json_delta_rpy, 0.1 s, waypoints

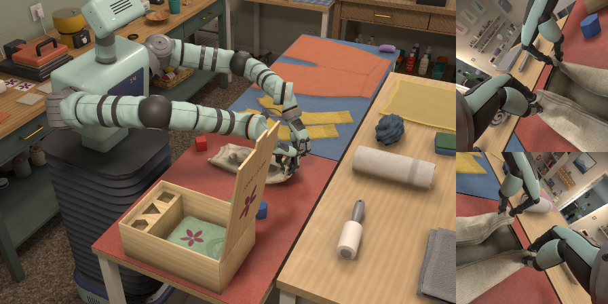R 660 52 72, 6 3 -100, 89 45 7, 0, tips 12 30 104, 16 42 105, 4 42 105. L 660 150 70, 6 -3 -100, -88 48 -6, 0, tips 12 -29 106, 18 -42 105, 1 -41 106. Base. Camera 1076 -1083 1004, -39 71 -58, 89 46 -3

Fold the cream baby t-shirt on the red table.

{"right": {"rotation": {"roll": -0.1, "pitch": 0.6, "yaw": -0.2}, "thumb": {"thumb_x": 2.4, "thumb_y": 19.7, "thumb_z": -7.6}, "index": {"index_x": 0.1, "index_y": -12.4, "index_z": -5.8}, "middle": {"middle_x": 0.3, "middle_y": -5.5, "middle_z": -3.2}}, "left": {"position": {"x": -1.1, "y": 0.3, "z": -0.5}, "rotation": {"roll": 0.2, "pitch": 0.2, "yaw": 0.1}, "thumb": {"thumb_x": 3.5, "thumb_y": -25.4, "thumb_z": -9.9}, "index": {"index_x": -1.6, "index_y": 15.2, "index_z": -7.1}, "middle": {"middle_x": 2.8, "middle_y": 7.4, "middle_z": -3.9}}, "base": {"forward": -0.1, "left": 0.3, "turn_left": 0.1}}
